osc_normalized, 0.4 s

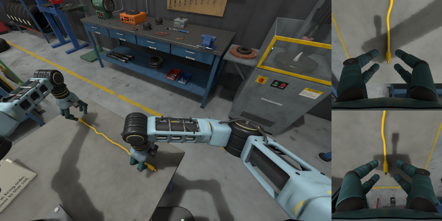R 326 82 72, 1 0 -100, 85 -53 1, 34, tips 19 -25 131, 19 25 131, -19 25 131, -19 -25 131. L 558 458 72, 0 0 -100, -85 53 0, 34, tips 19 25 131, 19 -25 131, -19 -25 131, -19 25 131. Base. Head 0 49. Camera 132 2 588, 66 0 -75, 0 -100 0

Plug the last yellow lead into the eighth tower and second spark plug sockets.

[-0.022, 0.014, -0.234, -0.020, 0.020, 0.033, 0.57, 0.000, 0.030, 0.000, 0.000, -0.034, 0.001, 0.000, -0.032, 0.000, 0.000, 0.032, 0.000, -0.041, -0.007, -0.229, -0.001, 0.001, 0.013, 0.57, 0.000, -0.033, 0.000, 0.000, 0.026, 0.000, 0.000, 0.034, 0.001, 0.000, -0.038, 0.000, 0.000, 0.000, 0.000, 0.000, 0.000]
